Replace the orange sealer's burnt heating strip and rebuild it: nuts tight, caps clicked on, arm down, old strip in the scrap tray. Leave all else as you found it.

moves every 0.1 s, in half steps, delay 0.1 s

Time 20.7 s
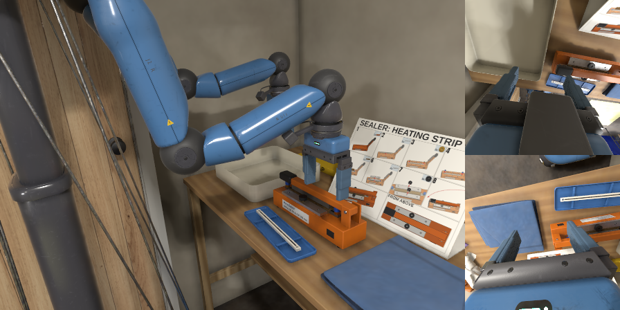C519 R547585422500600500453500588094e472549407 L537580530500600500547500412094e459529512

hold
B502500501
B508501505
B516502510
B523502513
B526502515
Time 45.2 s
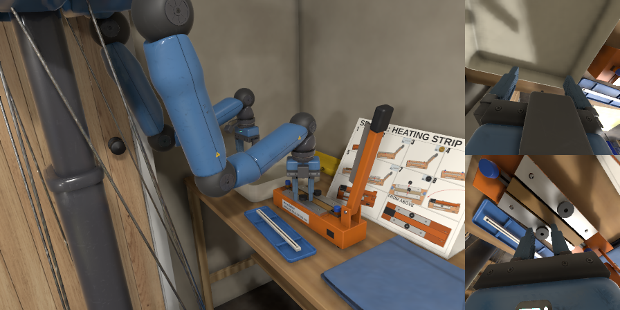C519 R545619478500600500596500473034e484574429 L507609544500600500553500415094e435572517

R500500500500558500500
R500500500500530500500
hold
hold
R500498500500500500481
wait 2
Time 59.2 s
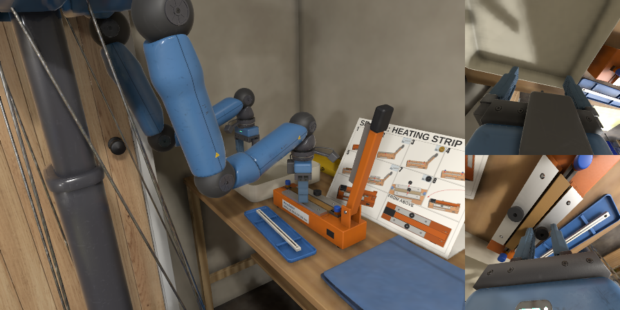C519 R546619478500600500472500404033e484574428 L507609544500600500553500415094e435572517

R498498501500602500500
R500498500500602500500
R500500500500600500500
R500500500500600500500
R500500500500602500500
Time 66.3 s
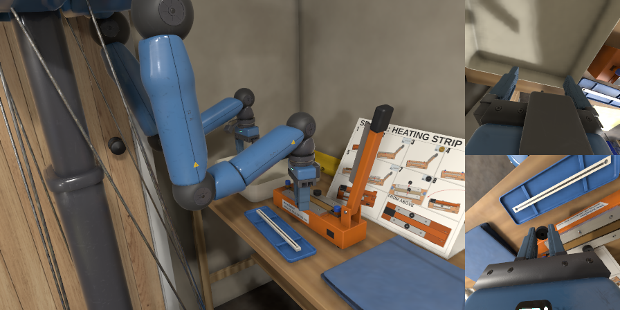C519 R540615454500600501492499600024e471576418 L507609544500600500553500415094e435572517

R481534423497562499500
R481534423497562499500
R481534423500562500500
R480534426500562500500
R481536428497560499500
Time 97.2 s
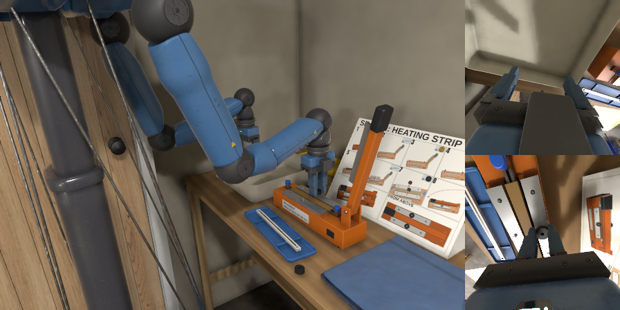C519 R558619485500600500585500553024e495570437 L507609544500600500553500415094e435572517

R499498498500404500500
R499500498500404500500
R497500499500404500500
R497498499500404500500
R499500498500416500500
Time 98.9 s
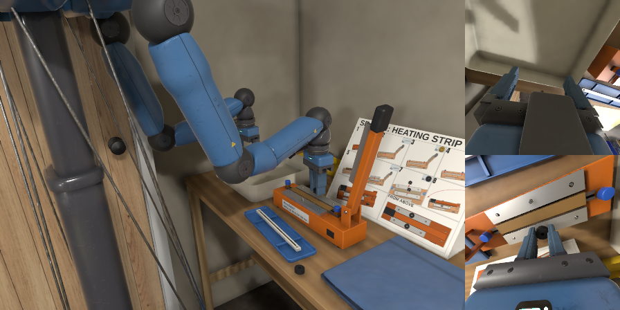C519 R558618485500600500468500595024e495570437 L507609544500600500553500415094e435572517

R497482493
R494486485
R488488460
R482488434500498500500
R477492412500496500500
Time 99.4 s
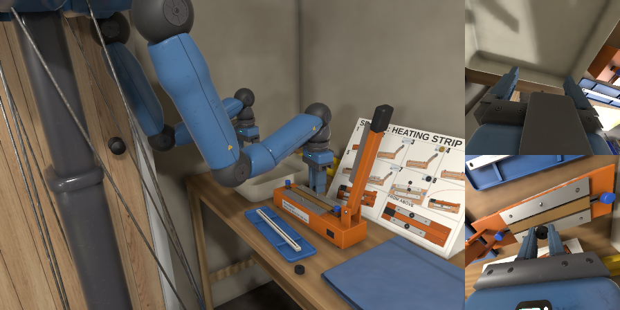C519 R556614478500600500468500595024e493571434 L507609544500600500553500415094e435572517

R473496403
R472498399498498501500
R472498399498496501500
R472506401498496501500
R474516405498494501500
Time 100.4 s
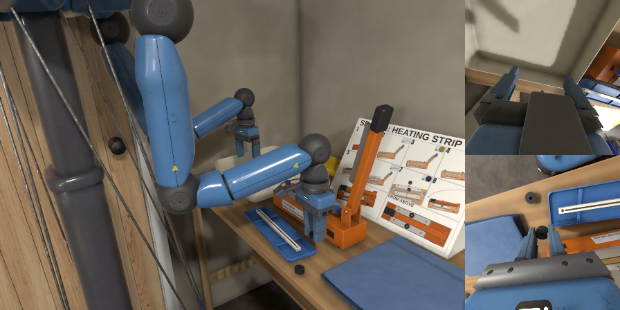C519 R542622426500600501458499591024e465576416 L507609544500600500553500415094e435572517

R478544414497490499500
R483546431497492499500
R488546451
R493542473498498501500
R498534490
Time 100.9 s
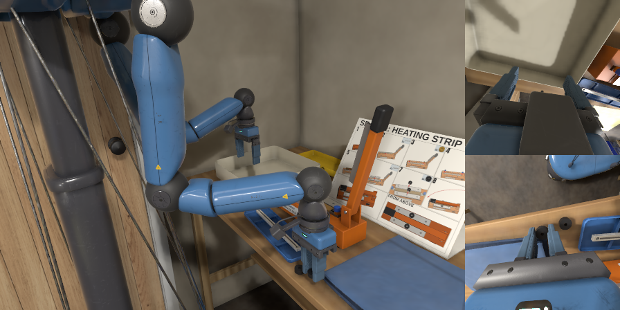C519 R537634408500600500453500588024e458575418 L507609544500600500553500415094e435572517

R500522500
R500510500500500500515
R500504500500500500510
hold
hold
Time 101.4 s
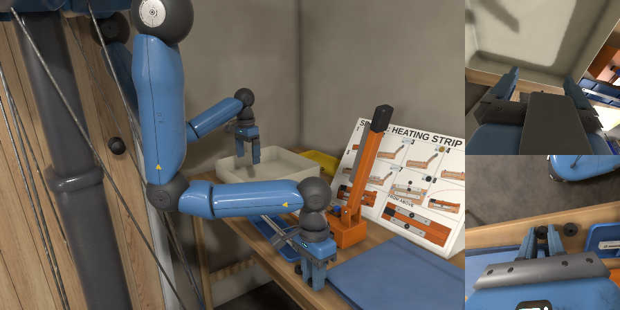C519 R537638407500600500452500588031e458575418 L507609544500600500553500415094e435572517

hold
hold
hold
hold
R500490500
R500484500
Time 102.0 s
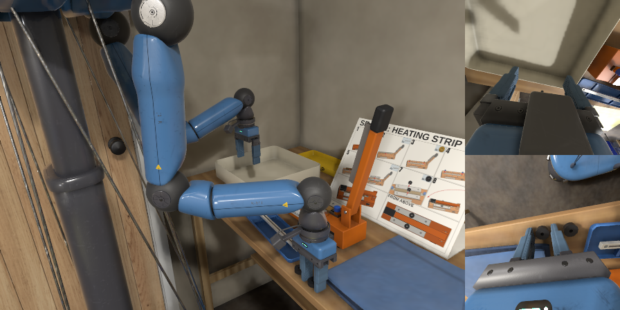C519 R537638407500600500452500588034e458575418 L507609544500600500553500415094e435572517

R498482501
R499480503500502500503
R501472513502512499500
R502466527504522498500
R505466543506536498500
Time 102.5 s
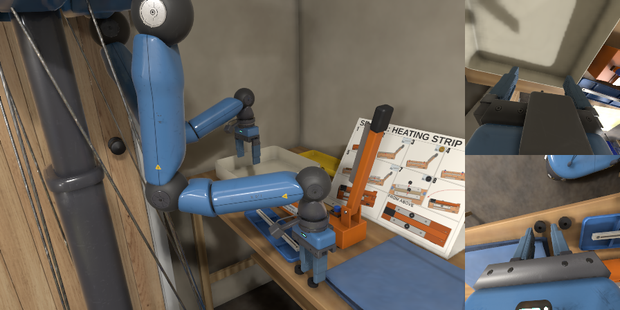C519 R537631409500600500458500591034e458575418 L507609544500600500553500415094e435572517

R506470558508550499500
R507474564510556498500
R508476566510558498500
R508474566509558496500
R508474566509558496500
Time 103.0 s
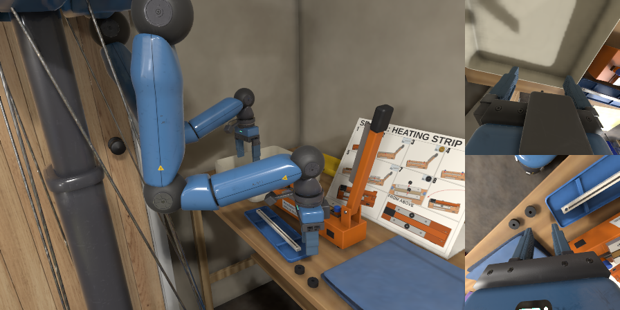C519 R539624426504600506505493600037e457575416 L507609544500600500553500415094e435572517

R508474566512558497500
R510474567512558497500
R510474565510558498500
R510476565510558498500
R508476568509556496500
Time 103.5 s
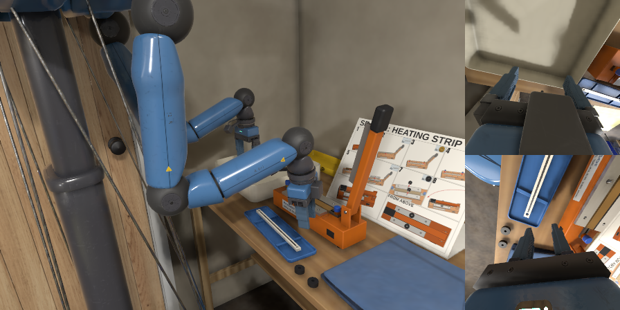C519 R541617444512599510556485581037e460575414 L507609544500600500553500415094e435572517

R509478570509552496500
R510484576508540499500
R509492585506530500500
R510498589504522498500
R512502586504516498500
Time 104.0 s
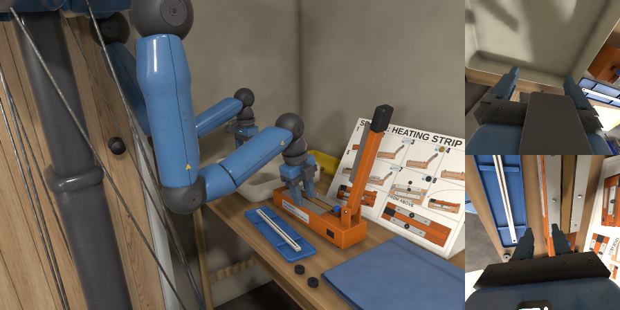C519 R544613465518598510582479553037e468576415 L507609544500600500553500415094e435572517

R510502565504510498500
R504500542
R501498519501502502500
R500500504
hold
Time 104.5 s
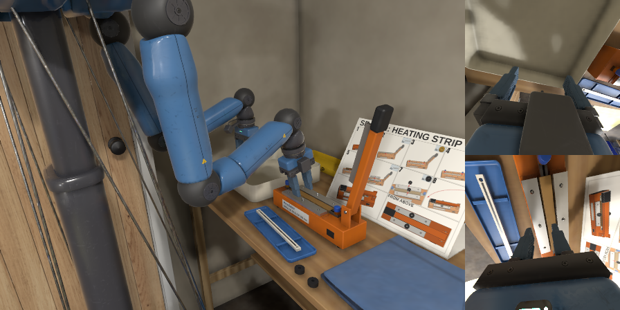C519 R545613478519598510586478546037e475576422 L507609544500600500553500415094e435572517

hold
hold
R500506500
R499514498
R499526498
R497534499
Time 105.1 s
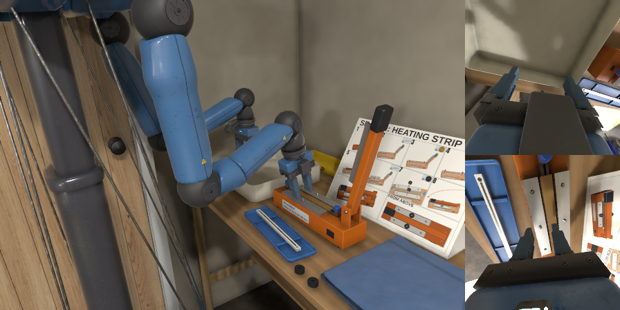C519 R545615478519598510586478547037e475576421 L507609544500600500553500415094e435572517

R497532499
R497524499
R500514500501500497500
R500506500
hold
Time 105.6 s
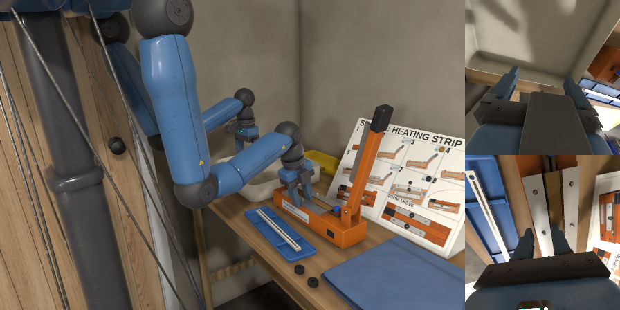C519 R545622478520597511586477546037e474576420 L507609544500600500553500415094e435572517

hold
R500502500500500500493
hold
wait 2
R499502498499500503493
hold
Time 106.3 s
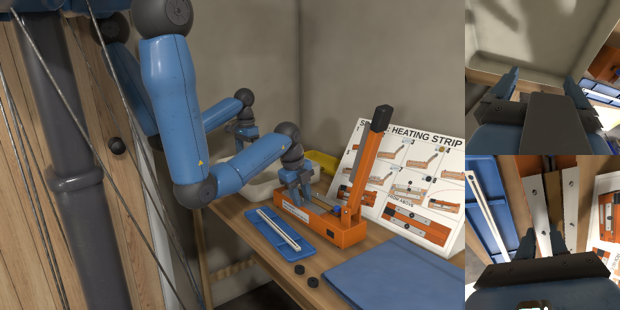C519 R545622478520597511586477546031e473576420 L507609544500600500553500415094e435572517

hold
hold
R500498500500500500493
R500492500500500500504
R500486500
R500482500
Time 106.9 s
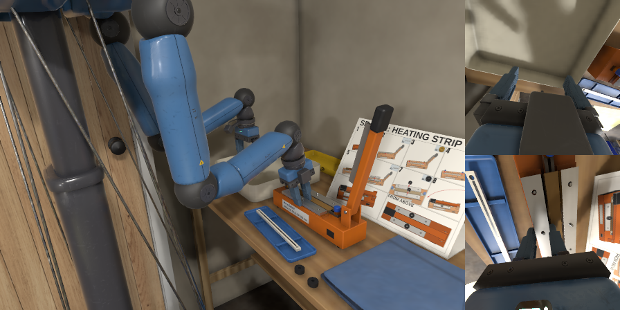C519 R545621478520597511586478547028e474576420 L507609544500600500553500415094e435572517

R500478500
R500474500
R498476501
R494480500
R477480503
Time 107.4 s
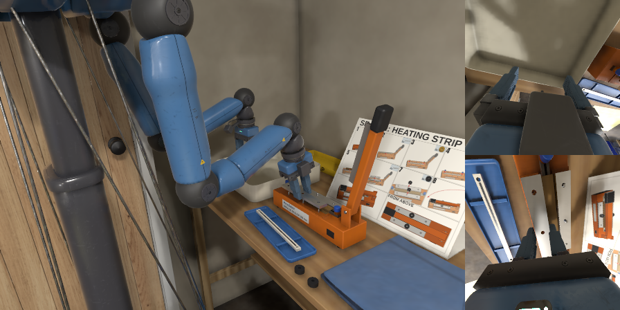C519 R545615478520597511586477546028e474576421 L507609544500600500553500415094e435572517

R457480505500502500500
R436486507500504500500
R421494509500504500500
R415500509
R415500509501502502500
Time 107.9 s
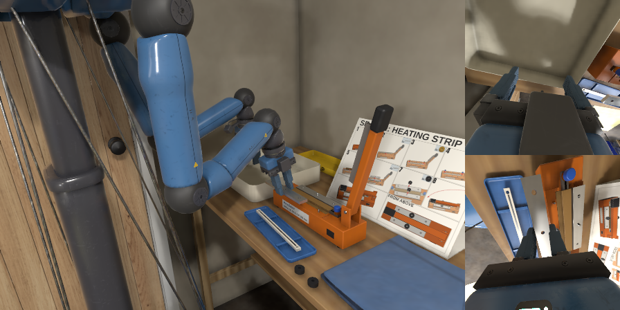C519 R530612480521597510587477544028e469576416 L507609544500600500553500415094e435572517

R416504511501502502500
R419510514
R427524523501502502500
R434534534
R438542538501502502500
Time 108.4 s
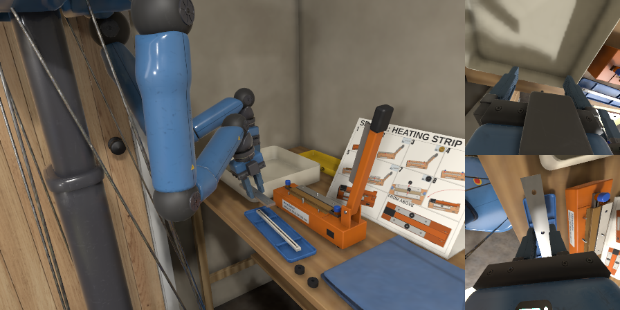C519 R508616484521597510588477543028e465575407 L507609544500600500553500415094e435572517

R439546542
R441548541500502500500
R442546539500502500500
R455546532501502502500
R469548524
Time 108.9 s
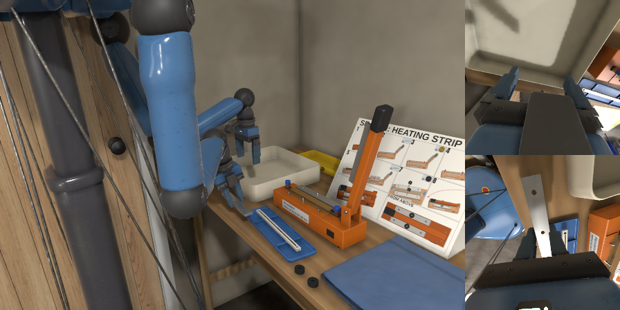C519 R492628495521597509588477541028e468576410 L507609544500600500553500415094e435572517

R484542513
R495532504
R500520500
R500510500500500500514
R500502500500500500506
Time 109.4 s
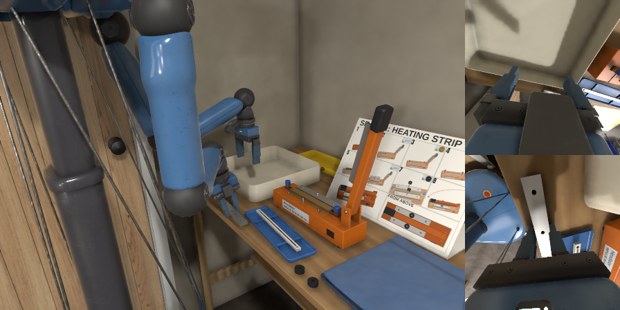C519 R489638497520597509589478541028e469576412 L507609544500600500553500415094e435572517

R500500500
hold
hold
hold
hold
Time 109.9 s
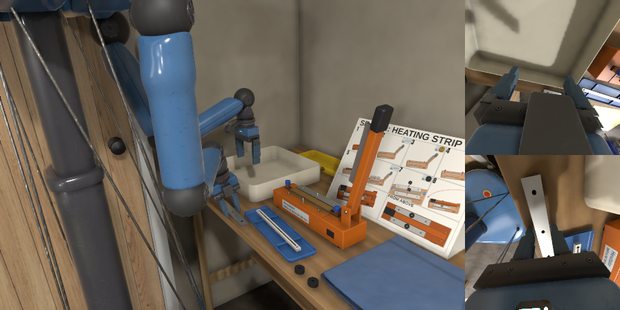C519 R489638497520597509589478541034e469576412 L507609544500600500553500415094e435572517

hold
R497494499
R497486499
R500480500
R502476499500500500503
R510464492499500503500
R518450480497500503500
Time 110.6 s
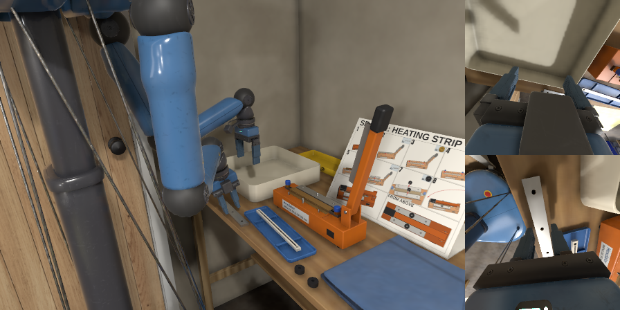C519 R489634497520597509589478541034e469576412 L507609544500600500553500415094e435572517

R531440466496498506500
R544436454495498509500
R552440453496498510500
R560446456495500509500
R573462472494500507500
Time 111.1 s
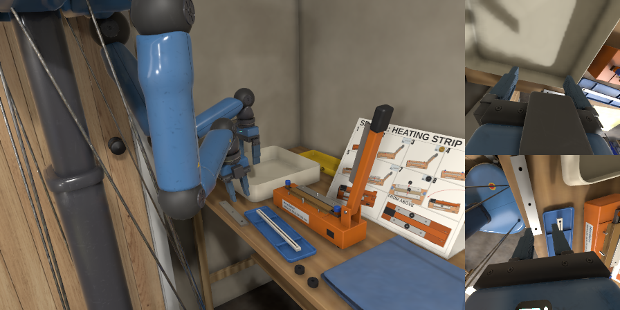C519 R499618487513599507589485543037e467576409 L507609544500600500553500415094e435572517

R586478488
R596492502
R600498507498500501500
R602500506496498506500
R599502505492498512500
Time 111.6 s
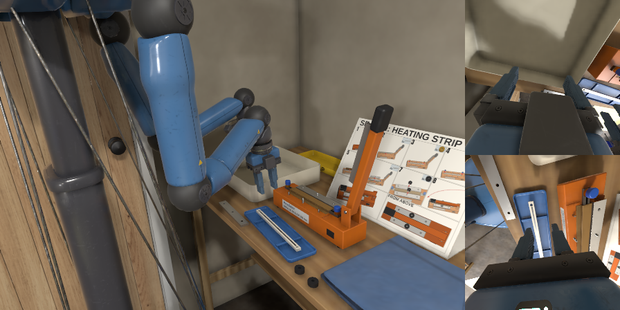C519 R522612484509600504590490543037e471576419 L507609544500600500553500415094e435572517

R598502503489496520500
R596502502486496525500
R591500501486496525500
R584500500488496522500
R565500499492498516500
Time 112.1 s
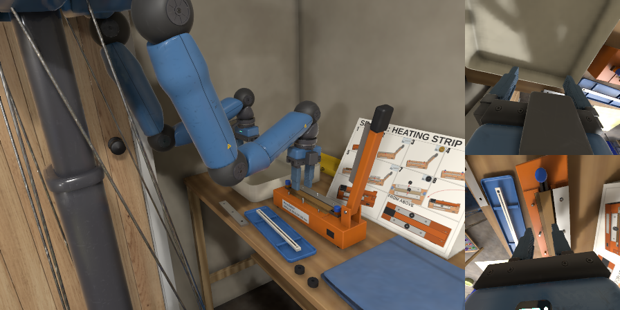C519 R548613485489599494588512546037e494570438 L507609544500600500553500415094e435572517

R539500501496498510500
R517498499
hold
hold
R500500500500500500500
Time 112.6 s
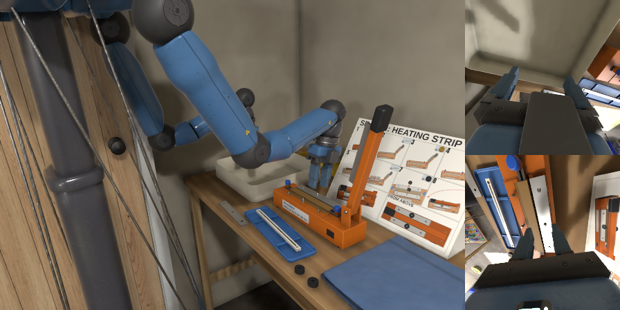C519 R558613485480597490585522547037e506564444 L507609544500600500553500415094e435572517

hold
R501500502
hold
R500506500
R500514500
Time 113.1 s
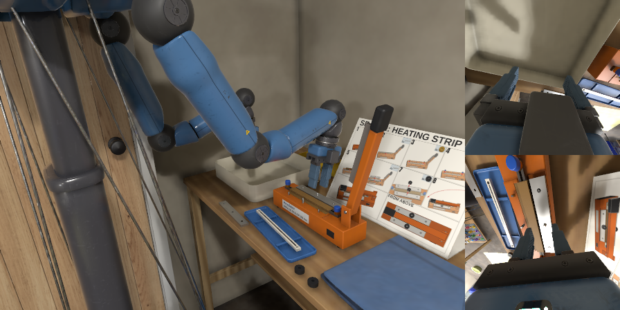C519 R558613485480597489585523547037e506564444 L507609544500600500553500415094e435572517

R500524500
R501534502
R503532501
R503524501
R500512500
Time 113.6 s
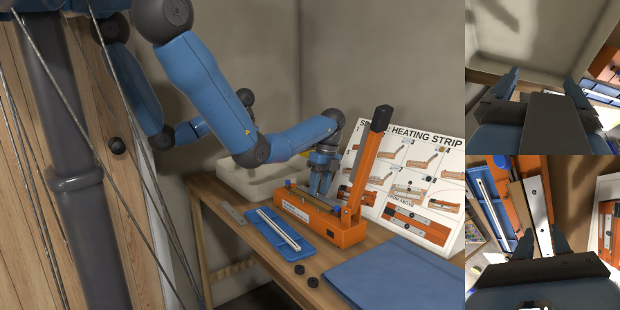C519 R559620485480597489585523547037e506564444 L507609544500600500553500415094e435572517

R498504501
R500502500
R500502500500500500493
hold
hold
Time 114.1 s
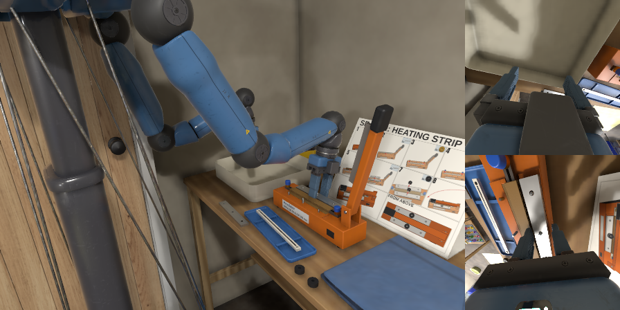C519 R559622485480597489585523547038e506564444 L507609544500600500553500415094e435572517

hold
hold
R500502500500500500493
hold
hold
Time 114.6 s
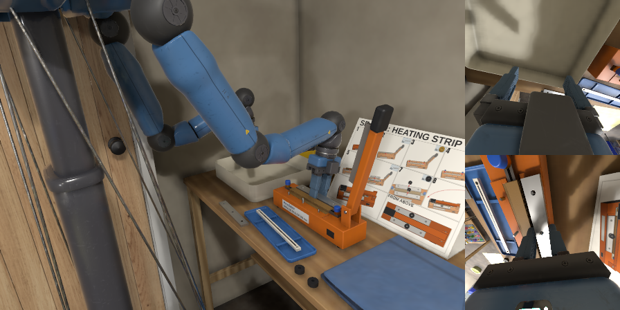C519 R558622485480597489585523547029e506564444 L507609544500600500553500415094e435572517

hold
R503502501499500498493
R503502501499500498504
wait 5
R500498500
R499492498
R499486498
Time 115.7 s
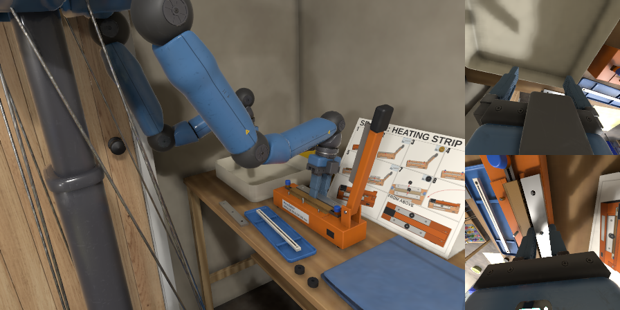C519 R558622485480597489585523547028e506564444 L507609544500600500553500415094e435572517

R498482501
R498478501
R500476500
R503478497
R508482493
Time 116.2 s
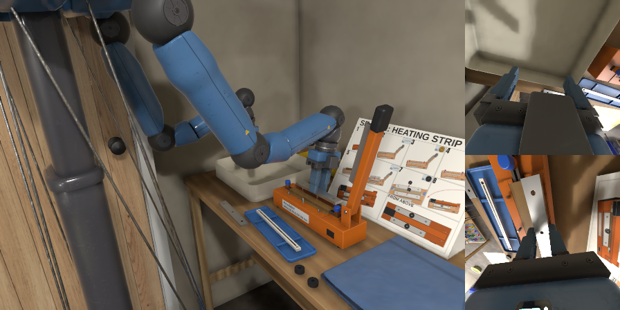C519 R558617485481597489586522547028e506564444 L507609544500600500553500415094e435572517

R524482484
R540484471
R555488460
R565494452
R570496450
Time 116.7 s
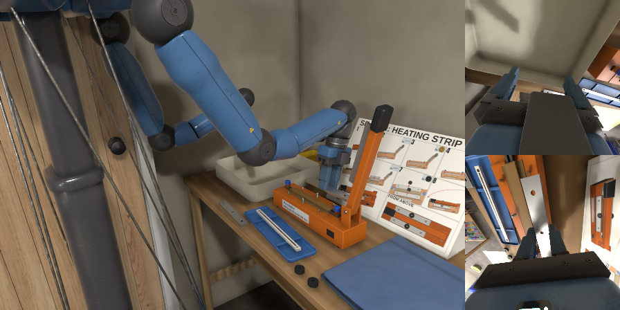C519 R567613479480597489585523547028e511562443 L507609544500600500553500415094e435572517

R566500451
R553516461
R538534471
R522556485
R507572495
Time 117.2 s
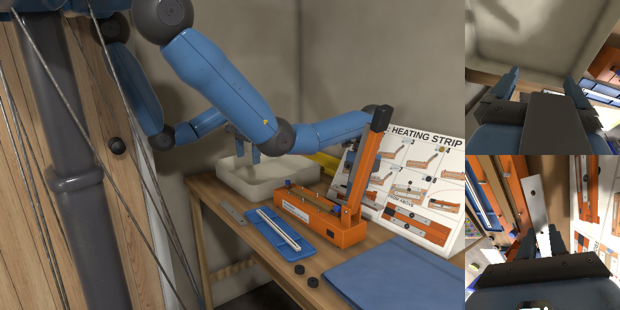C519 R582617467480597489585523547028e522556441 L507609544500600500553500415094e435572517

R500574500
R500566500
R500550500
R498534501
R501518502
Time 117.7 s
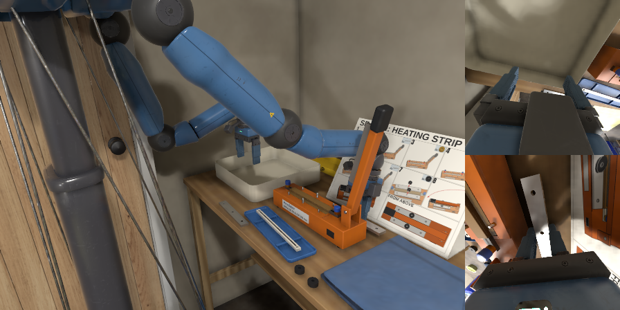C519 R583635467480597488585523547028e526551442 L507609544500600500553500415094e435572517

R498510501502500499514
R500502500500500500506
hold
R500500500500500500500
hold
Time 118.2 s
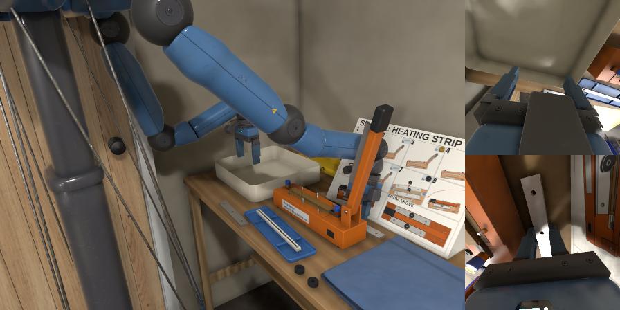C519 R583638467480597488585523547031e528549443 L507609544500600500553500415094e435572517

hold
hold
hold
hold
R500494500
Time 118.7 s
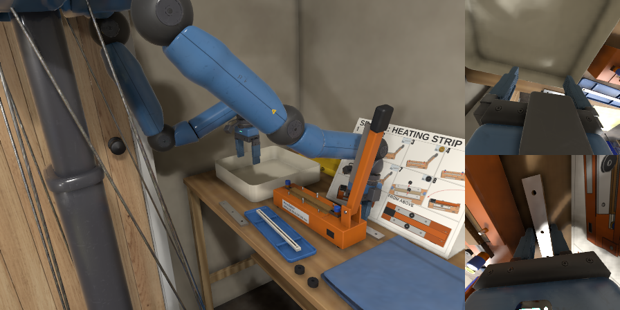C519 R583638467480597489585523547034e528550443 L507609544500600500553500415094e435572517

R500486500
R500480500
R499476498
R499464498
R500450500
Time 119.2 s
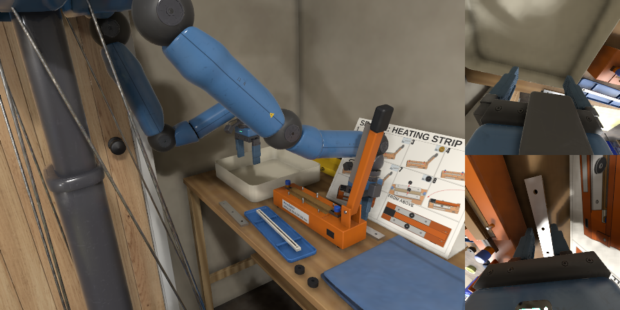C519 R583634467480597489585522547034e525552442 L507609544500600500553500415094e435572517

R498444501
R498442501
R494444502
R485448506502500499493
R464464517504500494500
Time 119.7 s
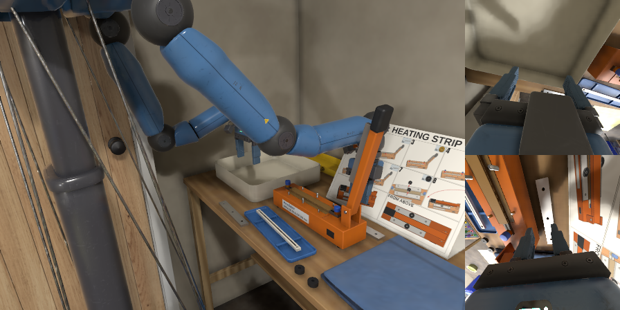C519 R583619467481598489586522547034e522556440 L507609544500600500553500415094e435572517

R440480527504500490500
R420490537507500486500
R411496541509500485500
R409500542509500485500
R416502539507500486500
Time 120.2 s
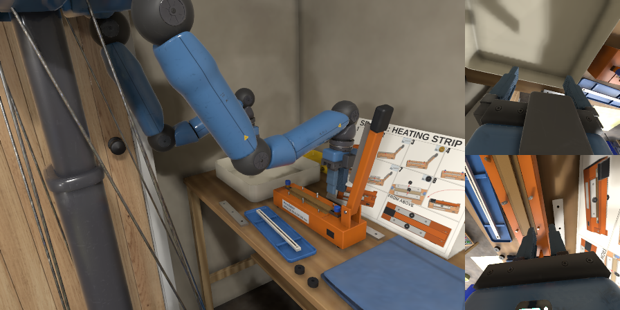C519 R566613475491600495587510548027e504567437 L507609544500600500553500415094e435572517

R439502530507500491500
R462500518504500494500
R482500509
hold
hold
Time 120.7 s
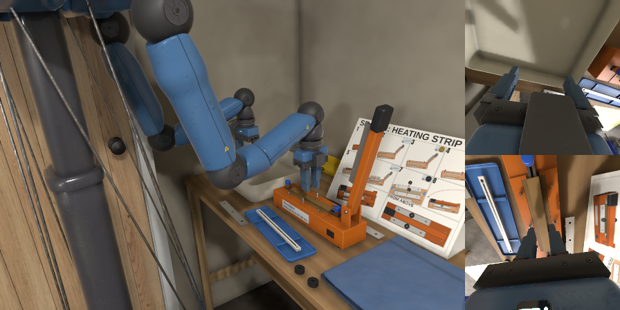C519 R552613481500600499588500548027e491572433 L507609544500600500553500415094e435572517

R500500500
hold
hold
R500506500
R500514500
R499526498
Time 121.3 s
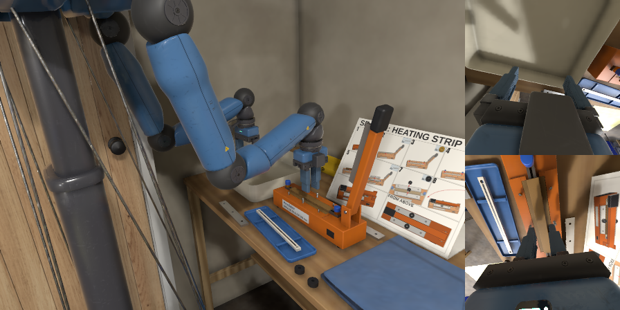C519 R552614482500600499588500548027e491572433 L507609544500600500553500415094e435572517

R499534498
R498532501
R498524501502500499500
R500516500
R499508498
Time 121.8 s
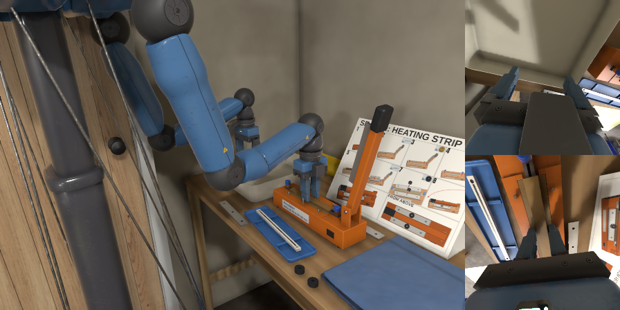C519 R552622482500600500588500548027e490572433 L507609544500600500553500415094e435572517

R500504500
hold
hold
R500498500500500500472
hold
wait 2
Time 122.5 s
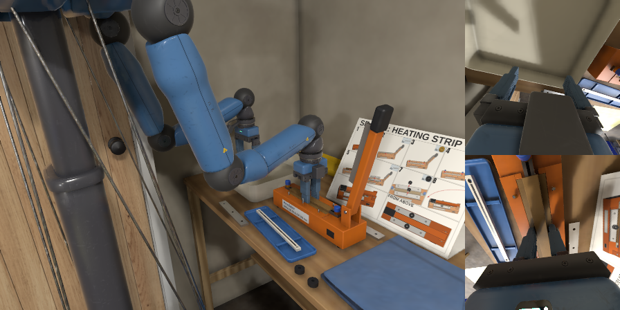C519 R552623482500600500588500548027e489572432 L507609544500600500553500415094e435572517

hold
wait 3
R500492500
R500482500
R500474500
R500472500
